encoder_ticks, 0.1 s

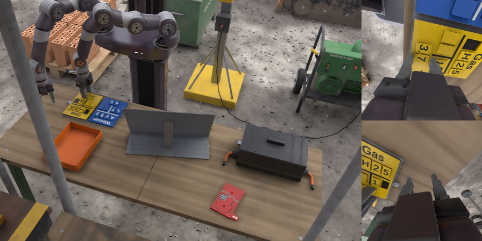R joints 16 51 23 79 0 27 -58, 483 -313 73, -1 0 -100, 67 -74 0, 50. L joints -57 81 -24 99 0 24 148, 309 -187 35, 0 1 -100, 100 2 0, 45. Torso joints 840. Base. Camera 1566 722 1270, -69 -20 -69, -31 95 5
2232,2627,2312,2945,2043,2358,1392,50,1404,2974,1775,3172,2043,2323,3732,45,840,0,0,2048

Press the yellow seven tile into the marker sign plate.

2232,2627,2312,2945,2043,2358,1392,50,1405,2976,1776,3170,2043,2324,3731,24,840,0,0,2048
